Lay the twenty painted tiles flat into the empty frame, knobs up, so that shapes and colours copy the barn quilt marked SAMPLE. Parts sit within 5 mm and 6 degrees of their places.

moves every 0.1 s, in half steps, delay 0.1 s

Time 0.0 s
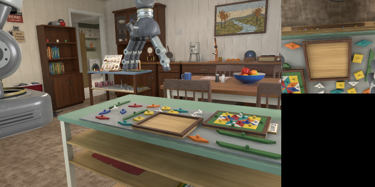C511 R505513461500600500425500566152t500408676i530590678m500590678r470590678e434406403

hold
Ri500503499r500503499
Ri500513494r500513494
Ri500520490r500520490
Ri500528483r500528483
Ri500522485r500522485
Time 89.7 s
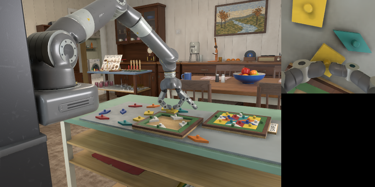C511 R541576536506600500599494492005t500483658i530617664m500511660r470617664e471448489

R500466500t500506497m500492496r500493505
R502480500i500492505r500492505
Ri500494504r500492505
Ri500495503
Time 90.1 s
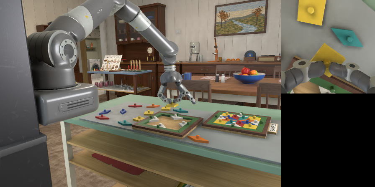C511 R541570536506600500599494492004t500484658i530608670m500511660r470608670e470446488

Ri500494503r500494503
Ri500502498r500503498
Ri500505497r500505497
hold
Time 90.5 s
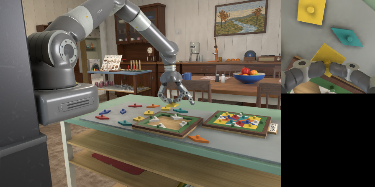C511 R541570536506600500599494492004t500484658i530605672m500511660r470604672e470446488

Ri500505497r500505497
Ri500505496r500505496
Ri500505496r500505496
Ri500505496r500505496
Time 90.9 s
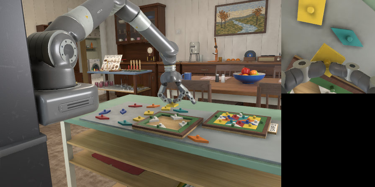C511 R541570536506600500599494492004t500484658i530612666m500511660r470611667e470446488

Ri500505496r500505496
hold
hold
R504500485500498500500i500508494r500508494
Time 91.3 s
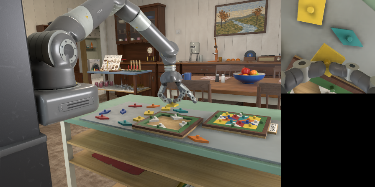C511 R541570536506600500599494492004t500484658i530617663m500511660r470616664e470446488

R507500468r500507495
R512500447502498502500i500507494r500506495
R515498433r500505496
R519498420500498502500i500503497e516476471
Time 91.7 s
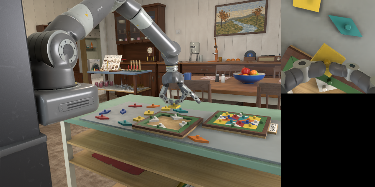C511 R543570525506600501600494493004t500484658i530624658m500511660r470623658e472441483

R521500418500496502500
R521500416
R521500416498498502500
R520502422499498504500
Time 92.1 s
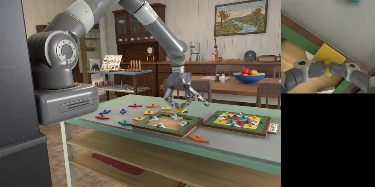C511 R548570506505600501600495496004t500484658i530626656m500511660r470626656e477436475

R516504435
R511508454
R507512470500498500500
R504520485
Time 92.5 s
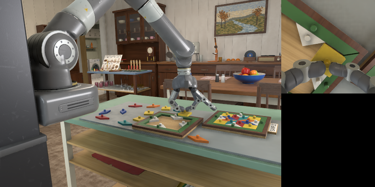C511 R550572495503600501600497497004t500484658i530626656m500511660r470626656e481434470

R501524494
R500516500
R500504502
hold
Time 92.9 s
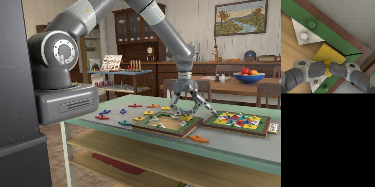C511 R550575495503600501600497497004t500484658i530626656m500511660r470626656e482436471

hold
R500502500
R500504500500498500500
R500506500
R502510500
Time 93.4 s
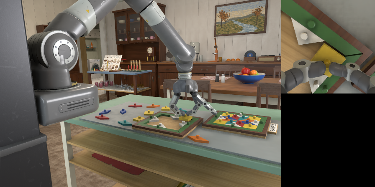C511 R550576495503600501600497498004t500484658i530626656m500511660r470626656e483436471

R502512500
R502512500
R502508500
R502506500
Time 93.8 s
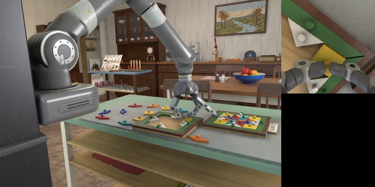C511 R551578495503600501600497498004t500484658i530626656m500511660r470626656e484438472

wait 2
Rt500504498m500494497r500501499
R500500500t500501499i500501499m500498499
Rt500499500i500501500m500501500r500499500
Rt500498500m500502500
Rt500496500m500504500
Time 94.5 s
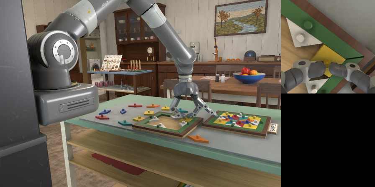C511 R551579495503600501600497498006t500483658i530626656m500512660r470623659e484438472

Rt500494500m500508500
Rt500496500i500499501r500504496
hold
Rr500503497
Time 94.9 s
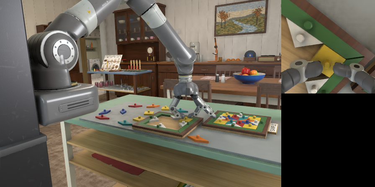C511 R551579495503600501600497498018t500479658i530625656m500520660r470620661e484438472

hold
Rr500503497
Rr500503497
R500496500r500503497
R500482500r500503497
R498468502r500503497
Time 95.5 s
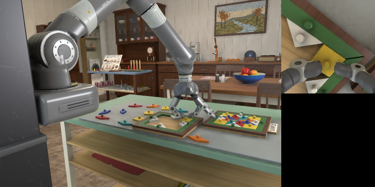C511 R551577495503600501600497498019t500478658i530625657m500520660r470617663e483437471

R488464512500494500500
R474470527500488500500r500505496
R456482544500480500500
R441496558498474500500r500505496
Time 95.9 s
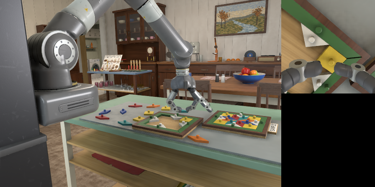C511 R546571500503600502600496507019t500478658i530625657m500520660r470619662e478433471

R432500568498470498500r500505496
R429500572500468498500r500504496
R427500573500468498500
R427502573500468498500r500504496
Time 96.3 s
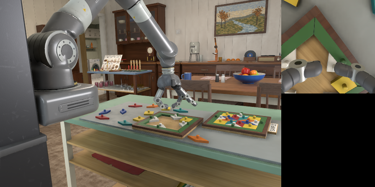C511 R530571516504600502595495531019t500478658i530625657m500520660r470621660e470432475

R427504575502468498500
R429510572502468500500
R436518565500470500500
R446526555500474498500
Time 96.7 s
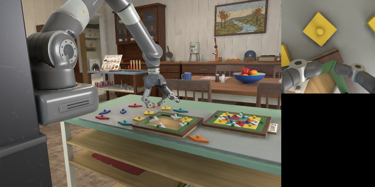C511 R515573532505600503585494553019t500478658i530625657m500520660r470621660e463433481

R458526541502482500500
R474520525502490500500
R490510512
R497502505500498500500
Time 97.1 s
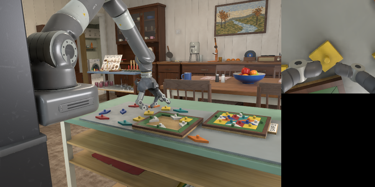C511 R508577539505600504579493561019t500478658i530625657m500520660r470621660e461436484

hold
hold
R500512498t500504500m500496500r500503497
R499522496t500505500m500495500
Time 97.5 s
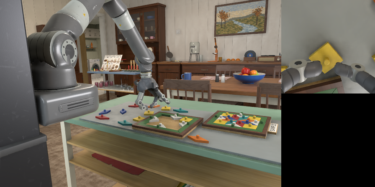C511 R508578539505600504579493561018t500479658i530625657m500519660r470621660e461437484

R501520496m500495500
R502510498t500504500m500495500r500504496
R500502500t500504500m500495500
Rm500495500
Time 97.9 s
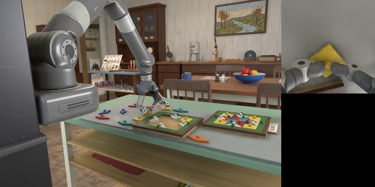C511 R508581538505600504579494561006t500484659i530625657m500513661r470620661e462438485

Rt500499499m500499499
Rt500501498i500497502m500496497r500503497
R500492500t500502498i500493506m500495497r500500499
R500482500t500503498i500493506r500499501
R500466500i500492506m500495498r500498501
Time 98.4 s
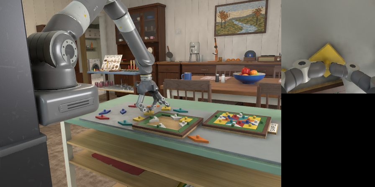C511 R508579538505600504579494561005t500484658i530620661m500512660r470617664e462437485

R500456498t500504498i500492506r500498501
R500458498i500492506m500494497r500496503
R500466500t500505497i500492505m500493496r500492505
R500482502i500492505r500492505
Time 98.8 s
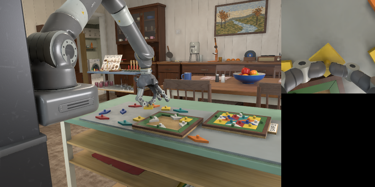C511 R508570538505600504579493561004t500484658i530610668m500512660r470613667e459432481

R500494500i500492505r500492505
Ri500492505r500492505
Ri500492504r500492505
Ri500505497r500505497
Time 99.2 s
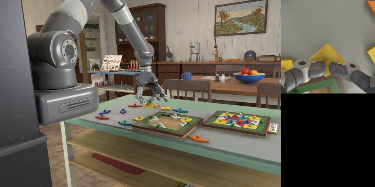C511 R508570538505600504579494561004t500484658i530600674m500512660r470602673e459432481

Ri500506497r500506497
Ri500506497
Ri500505497r500505496
Ri500505497r500503498
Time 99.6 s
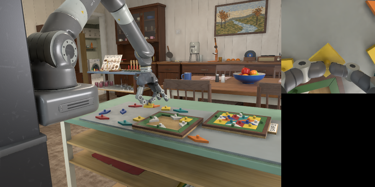C511 R508570538505600504579494561004t500484658i530607671m500512660r470609670e459432481

Ri500505496
Ri500505496r500505496
Ri500505496r500502498
hold
